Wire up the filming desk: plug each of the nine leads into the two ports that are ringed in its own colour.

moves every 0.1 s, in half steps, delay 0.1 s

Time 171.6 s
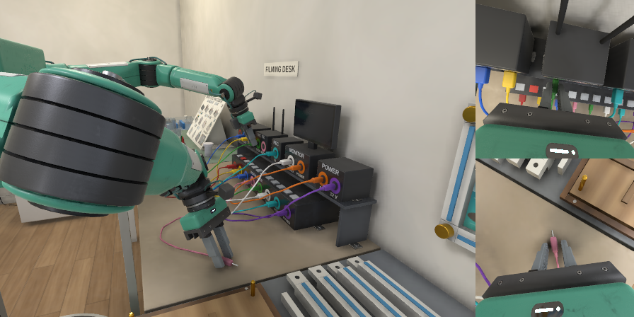C517 R492599381537591480452500412027e469513306 L515564503539591514534500406012e412499540

L500498500500500500500
hold
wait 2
L497498500
hold
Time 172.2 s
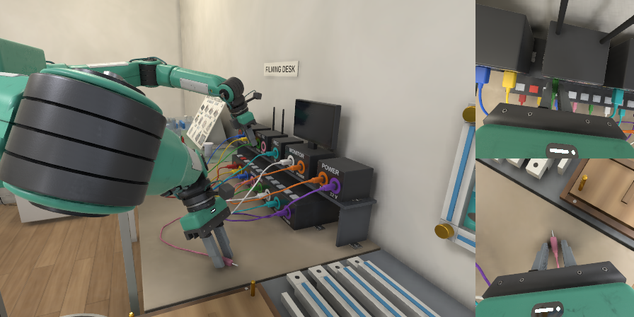C517 R492599381537591480452500412027e469513306 L515564503539591514534500406012e412499540

hold
hold
R501502499501500499473 L499498499500500500522
hold
hold
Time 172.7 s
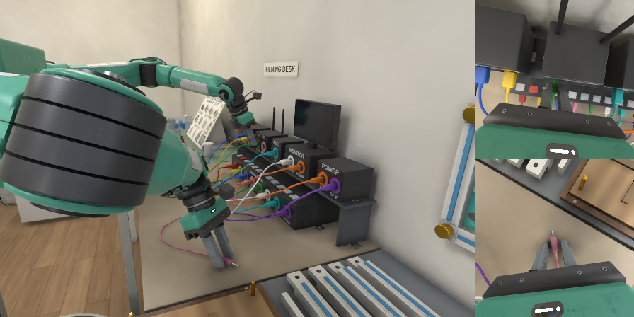C517 R492599380536591480452500412022e469513305 L515564503539591514534500406012e412499540

hold
hold
R499488501499496499500 L492488500500498500500
R500468503499492499500 L484470498501494499500
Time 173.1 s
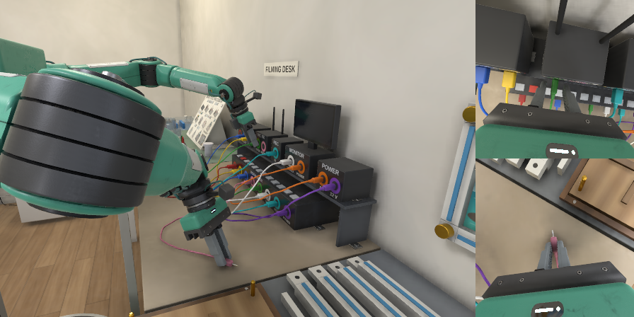C517 R492599380537591480452500412012e469513305 L515564502539591514534500406034e412499540

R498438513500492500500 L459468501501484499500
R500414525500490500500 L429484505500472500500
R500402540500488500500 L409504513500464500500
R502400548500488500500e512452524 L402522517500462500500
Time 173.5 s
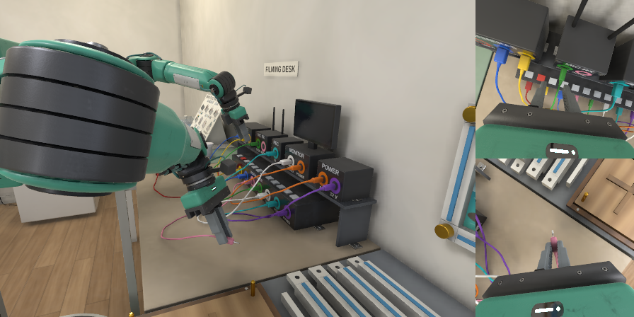C517 R493585384538591483459500409012e469508304 L504559503537591520548500412034e408495543

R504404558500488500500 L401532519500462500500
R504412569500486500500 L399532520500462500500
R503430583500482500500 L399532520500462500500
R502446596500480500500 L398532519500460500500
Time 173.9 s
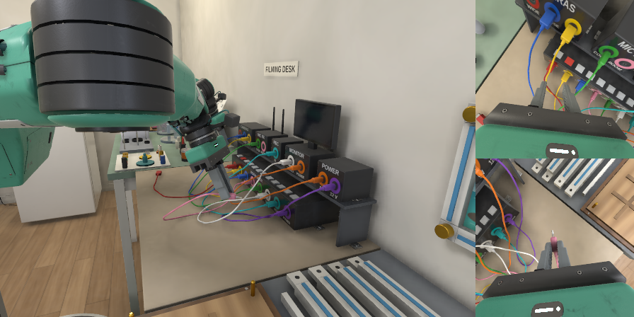C517 R494565398540591487469500405012e472498312 L483566507530590530571500430034e399496551

R499464605500478500500 L399532517500460500500
R497482609500476500500e526484592 L399532517500462503500e469512525
R497492609501474499500 L399534517500462503500e466510522
R496496610501474499500 L399532517500462500500
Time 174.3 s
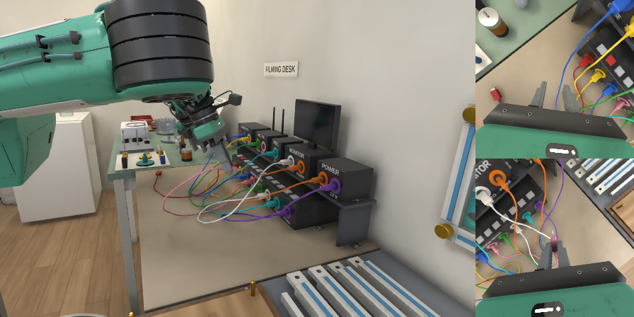C517 R494559421541591494486499401012e478494330 L461573511520591537588500453034e390498557

R496498610500474500500 L399532517500462500500
R497498612501474499500 L399530517501462501500
R499498610501476499500 L401530516501460501500
R502500608501476499500 L401532516500460500500
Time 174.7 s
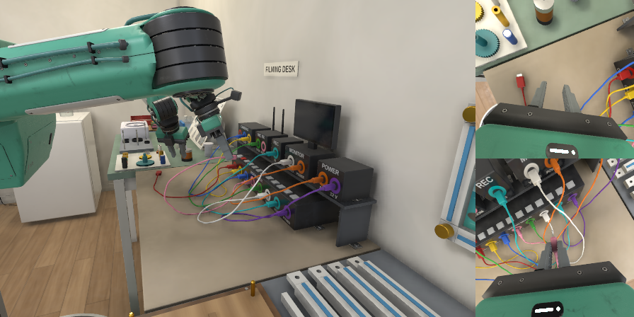C517 R494559446542591502505499400012e481494350 L439580515509590542598499480034e381502563

R507502608501476501500 L408534515500462500500
R514504606501476501500 L421538511500466503500
R526508604501478499500 L448540507500472503500
R539514597501480499500 L475540503500478500500e501518499
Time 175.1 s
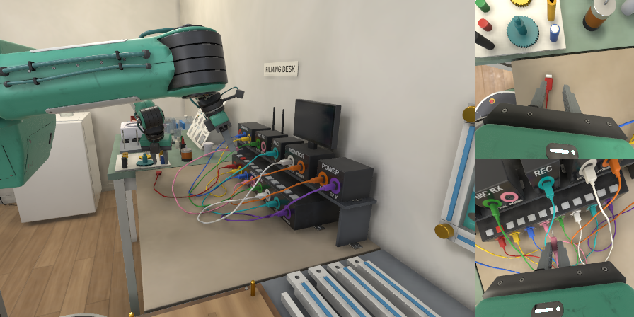C517 R496560470540591509523499403012e481496370 L421588519497590543600500508034e372508567

R550516588501484499500 L490528498500486500500
R557516576501486499500 L497510497
R555512553
R546506530501496499500
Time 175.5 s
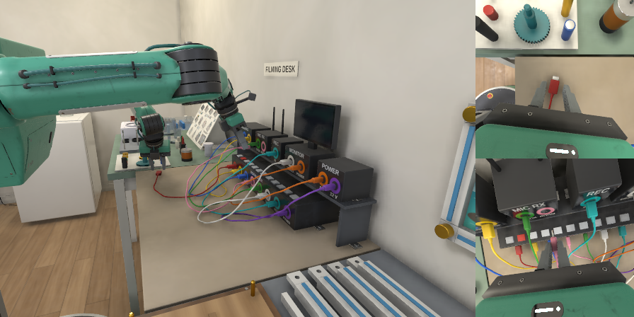C517 R507563489538591513534499406012e477500387 L419593519493590542599500516034e372511567

R531502512
R516500499
hold
hold
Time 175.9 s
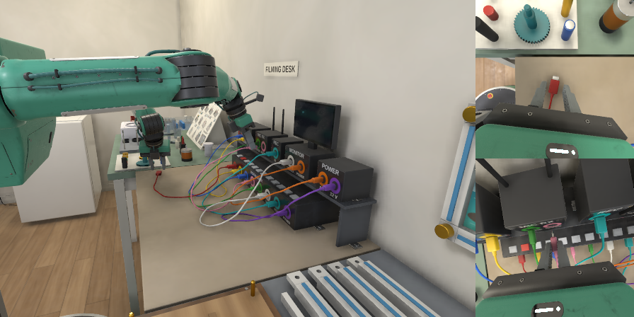C517 R512564492539591514535500406012e475503392 L419593519493590542599500516034e372511567

hold
hold
L500498497
R499498493 L501498496
L500498494
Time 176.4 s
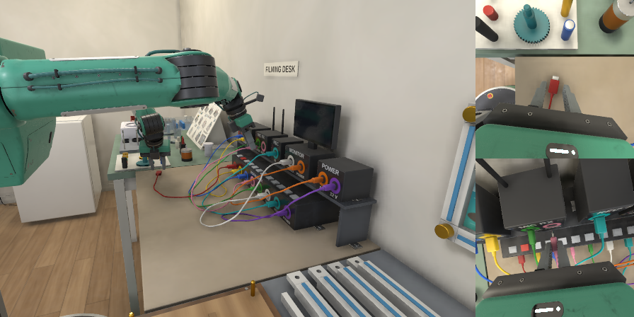C517 R512564492539591514535500406012e476503392 L419593519493590542599500516034e372511567

hold
hold
hold
R501496499
R504496499 L500500497500502500500
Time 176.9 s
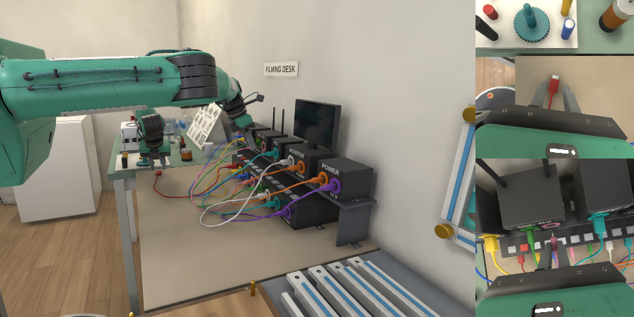C517 R512564491539591514535500406012e476503392 L419593519493590542599500516034e372511567

R507498501501498499500 L500504497500504500500
R507498501 L497508497500504500500
R507498501 L497508497500504500500
R507498501 L497508497
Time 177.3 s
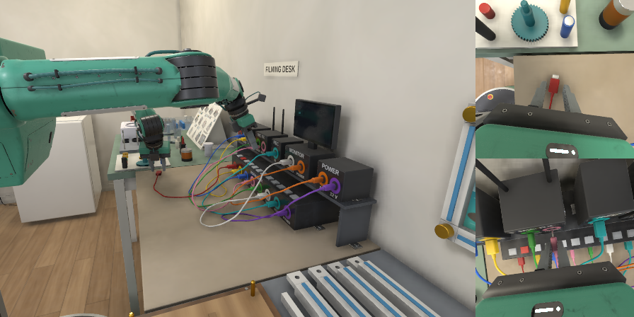C517 R514564492539591515536500407012e476503392 L419595518494591542599500513034e372511567

R507498501 L497508497
R508498500 L500510497
R508498500 L500510497
R510498502 L499510499
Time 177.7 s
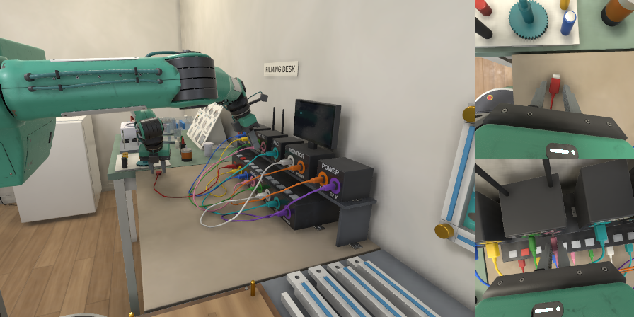C517 R516564493539591515536500407012e475503394 L419597518494591542599500513034e373513567

R510498502 L499508499
R513498502 L500506500
R516498502 L501502499
R517498503
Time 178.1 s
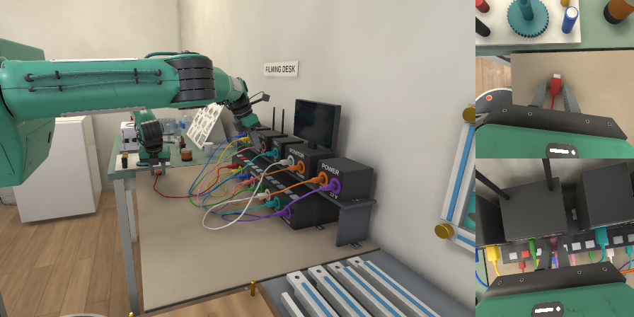C517 R517564493538591514536500407012e474504395 L419599518495591542599500513033e373514566

R517498503
R521498504
R525498506
R530498507
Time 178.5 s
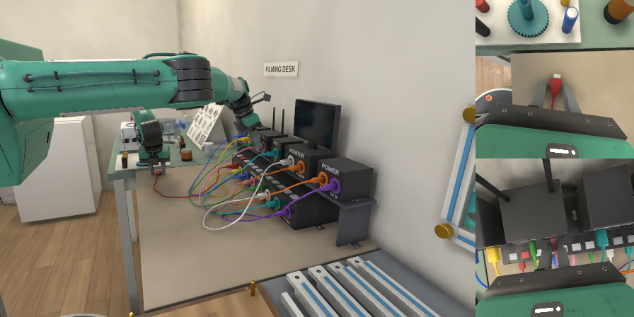C517 R518564494538592514536499407012e474504396 L419599518495590542599500513033e373514566

R534498509 L501502499500500500500
R503502500501500499500 L503502500
R504500499504500496500
hold
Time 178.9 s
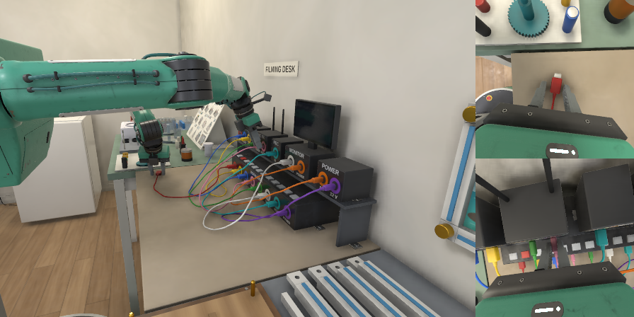C517 R518564494537592513535499406012e473505397 L419599518494591542599500513033e373514566

hold
hold
hold
R504498501501500496500
R503498500
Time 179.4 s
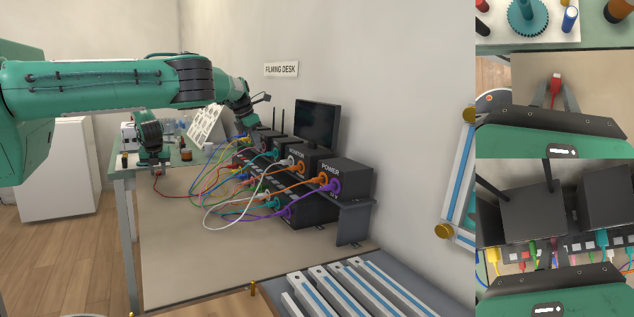C517 R518564494538592514535500407012e474504396 L419599518495591542599500513033e373514566

R503498500503500497500
hold
hold
R499498499500500500500
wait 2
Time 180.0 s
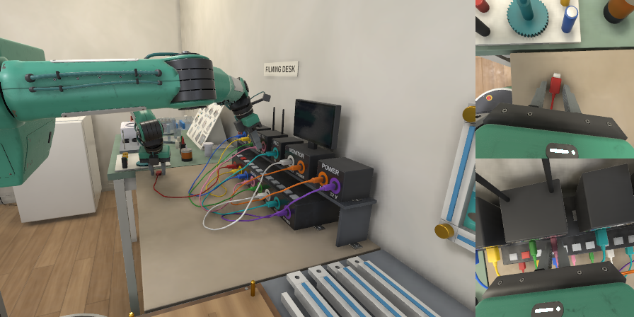C517 R518564494538591514535500406012e474504395 L419599518495591542599500513033e373514566

hold
R499498499500500500517 L501500501500500500467
hold
hold
R499498496
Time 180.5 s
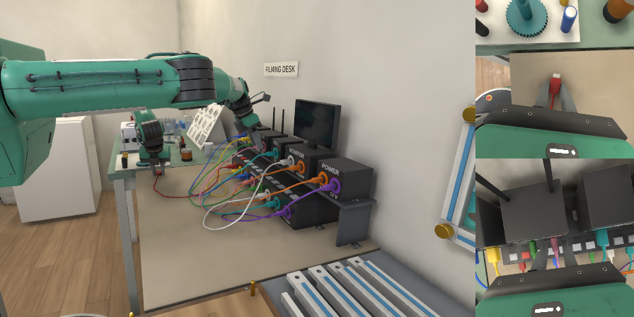C517 R518564494538591514535500406029e474504396 L420599518495591542599500512020e373514566

R497492494501500499500 L497494500500502500500
R492476491 L500474500500508500500
R482460479 L510454502501516499500
R478456452 L531444509503526500500
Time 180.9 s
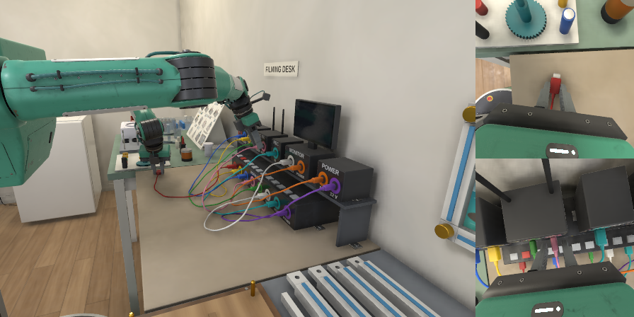C517 R517563493539591514535500406029e475503394 L420597519496591542600500510020e372513567

R477460425 L555444516501534501500
R478472406 L569450522500538500500
R481480401 L575454525500538500500
R481484398 L575456528500538500500e503468497
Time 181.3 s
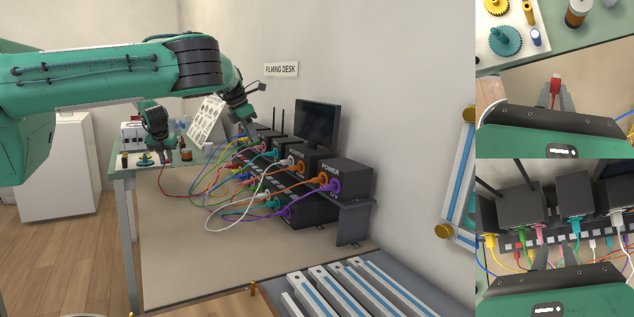C517 R513555479539591515535500406029e479496378 L430585522506591542599500486020e371506567

R483482397500500500500 L575458528501538499500
R481484395 L575460525501538499500
R481486395 L573462523500538500500
R483484397 L572464525500538500500
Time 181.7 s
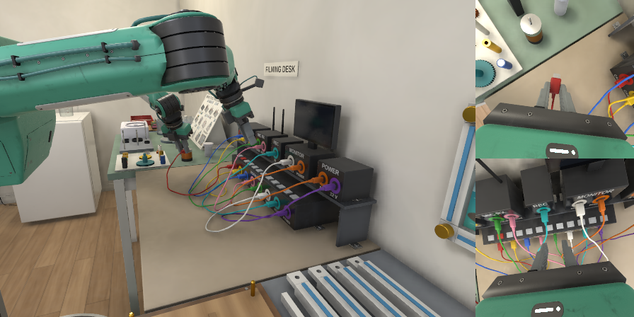C517 R509551457540591515535500407029e481493356 L447577528517591539591501459020e371500567

R481482398 L569468525500538497500
R480482397 L568472523500538497500
R481484395 L568474523501538499500
R483484397 L568478520501538499500
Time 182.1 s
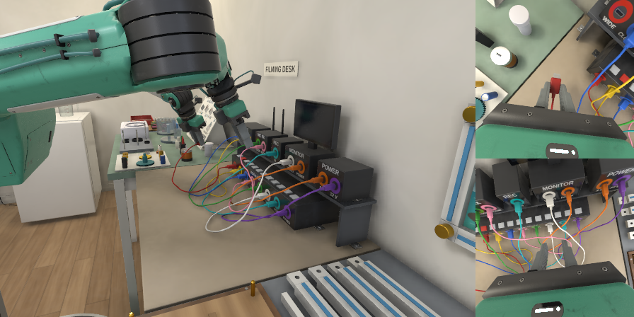C517 R505548436540591515535500407029e479491334 L463570534528591532576500434020e371498567

R483484397 L566480522500538500500e521492490
R481484398 L565480523500538500500
R481484401 L565478523501538499500
R483484405e451504413 L568480523501534499500
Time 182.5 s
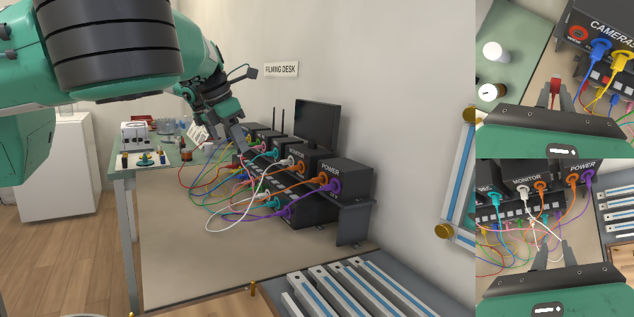C517 R501544413539591515535500407029e471492312 L478566539535591523554500416020e375496565

R485486416e454506427 L566486525500526500500
R488490439e465504450 L555494519500516500500
R492494460 L537500515
R495496483 L515500507
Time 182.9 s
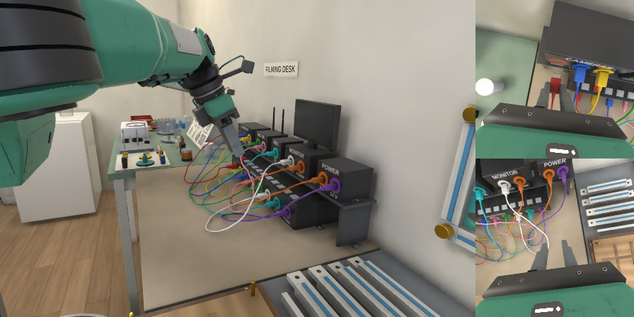C517 R499542396539591515535500406029e461494296 L492563544539591515536500407020e381497562

hold
hold
hold
hold
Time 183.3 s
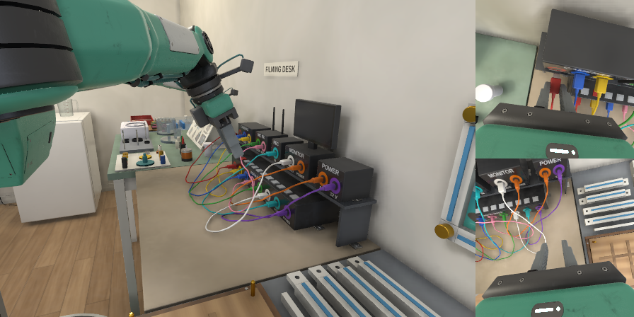C517 R498541394539591515535500406029e460494294 L494564545539591515536500407020e383497561

hold
R499498501 L497498500
L496498501
hold
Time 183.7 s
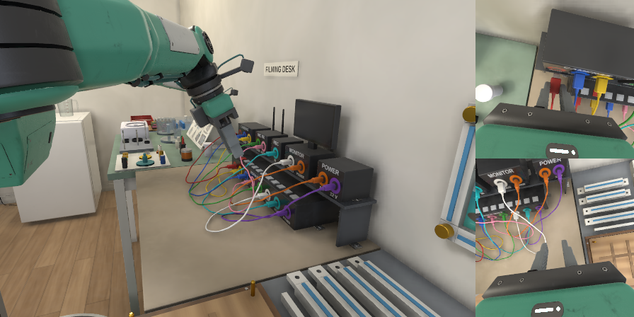C517 R498541394539591515535500406029e460494294 L494564545539591516536500407020e383497561

hold
hold
L500498500499502499500
L503498503499504499500
L504498504
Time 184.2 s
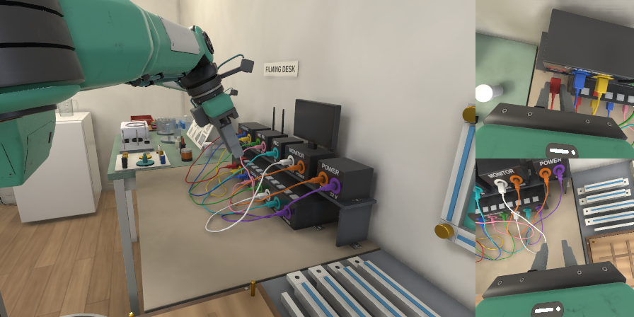C517 R498541394539591515535500406029e460494294 L494564545540591515535500406020e383498562

L506498503
L508498503501502499500
L508498503
L508498503
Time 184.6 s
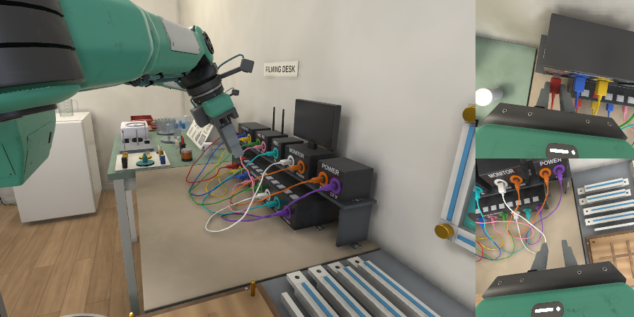C517 R498541394539591515535500406029e460494294 L496564546540590514534500406020e384498561

L510498504
L513498504
L515498507
L518498507
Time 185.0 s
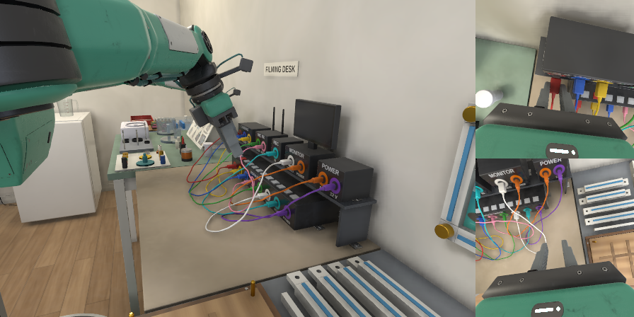C517 R498541394539591515535500406029e460494294 L497564546540591514533500406020e385498560

L521498510
L524500510
L525500512
L525498512
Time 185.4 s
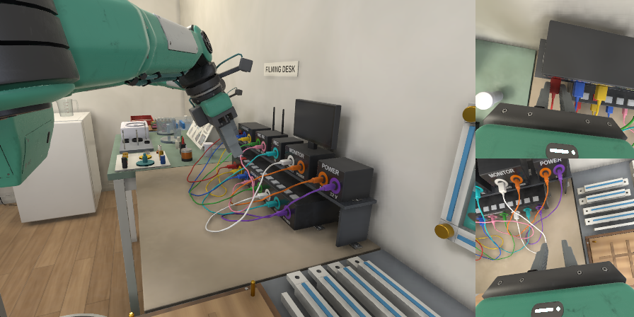C517 R498541394539591515535500406029e460494294 L498564547539591514534500406020e387499559

L530500513
L504504501500500500500
L504502501501500496500
hold
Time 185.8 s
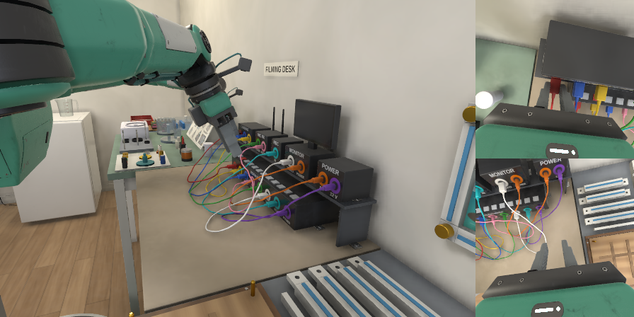C517 R498541394539591515535500406029e460494294 L498564547538592514534500406020e387499560

hold
hold
hold
L506498500500500494500
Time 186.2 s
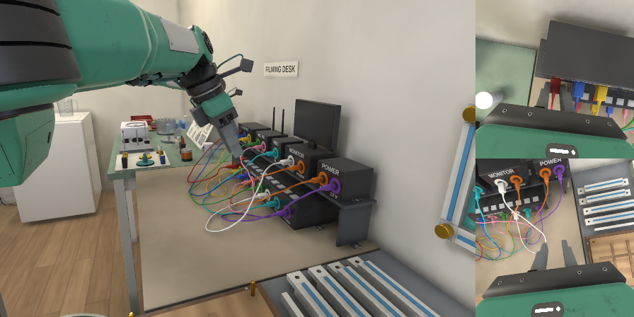C517 R498541394539591515535500406029e460494294 L498564547538591514534500406020e387499560

hold
hold
hold
hold
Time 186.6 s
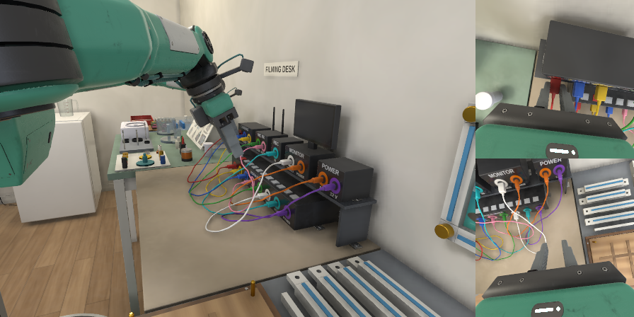C517 R498541394539591515535500406029e460494294 L498564547539591514534500406020e386499560

L499498499500500500500
hold
hold
hold
L497498500
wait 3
